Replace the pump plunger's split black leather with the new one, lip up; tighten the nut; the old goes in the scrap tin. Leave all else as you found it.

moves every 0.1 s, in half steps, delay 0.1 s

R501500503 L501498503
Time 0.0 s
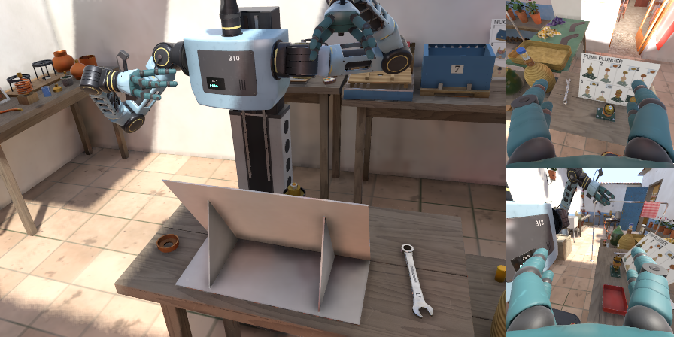C530 R429595534598507483484496401112t519434631i519566631m481566631r481434631e374644599 L547569488487551415401498514112t519566631i519434631m481434631r481566631e599596563

B500503500
B499510501
R502498501 B497519502
B495529503
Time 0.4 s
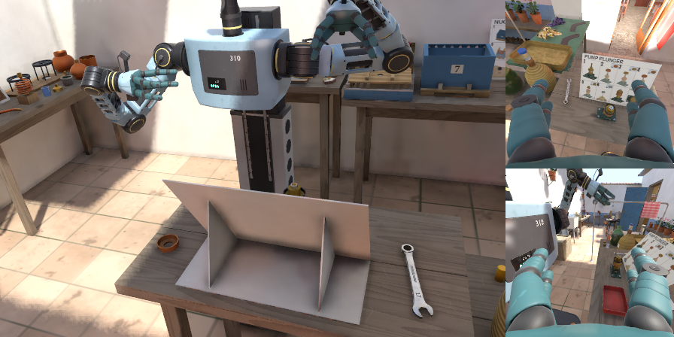C530 R431596534598507483484496401112t519434631i519566631m481566631r481434631e375644599 L549568488487551415401498514112t519566631i519434631m481434631r481566631e600596563

B494538503
L509502501 B494546504
B493553505
B492558505
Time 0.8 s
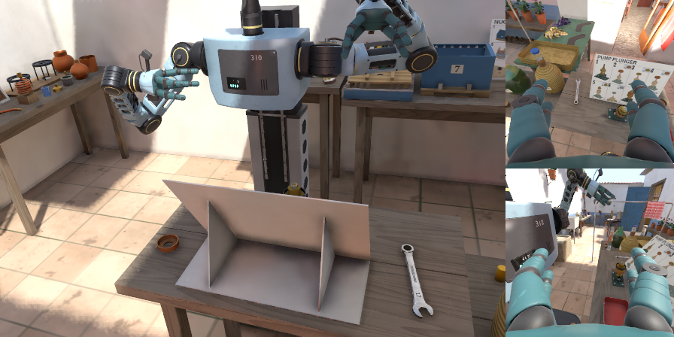C530 R450595529599507485485496401112t519434631i519566631m481566631r481434631e391643594 L568569485488551415401498513112t519566631i519434631m481434631r481566631e616596560

B491561505
B491563505
B491563506
B491562506
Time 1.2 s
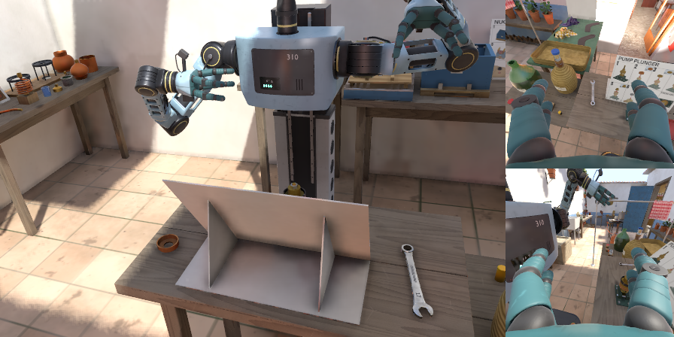C530 R478595522599507486486496401112t519434631i519566631m481566631r481434631e416643586 L597569479489551415401498511112t519566631i519434631m481434631r481566631e643596556

R499500502 B492559505
B493555505
B493549505
B494542504
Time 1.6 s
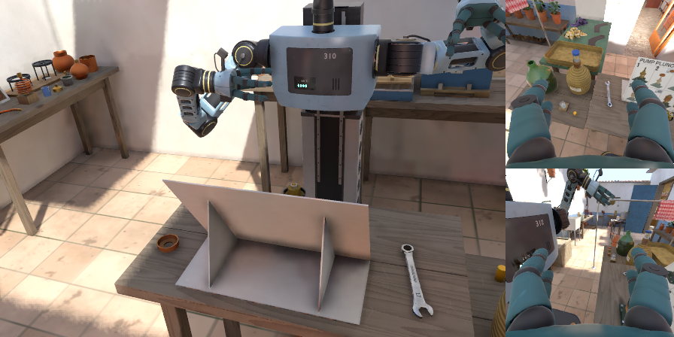C530 R504595515599508488488496401112t519434631i519566631m481566631r481434631e442644578 L624569475491552415400498510112t519566631i519434631m481434631r481566631e669596552

B495534503
B497525502
B498515501
hold
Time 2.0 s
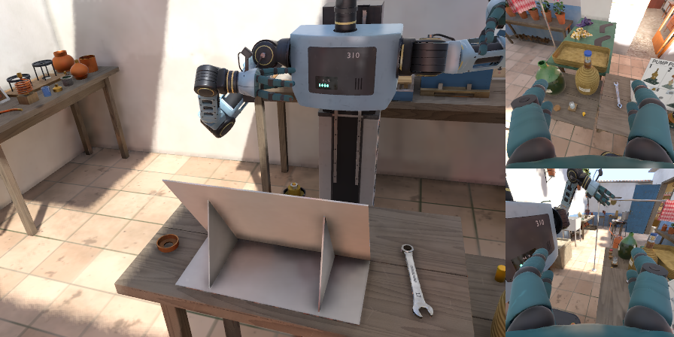C530 R518595512599508489489496401112t519434631i519566631m481566631r481434631e457644574 L638569473491551415400498509112t519566631i519434631m481434631r481566631e684595550

hold
hold
hold
hold
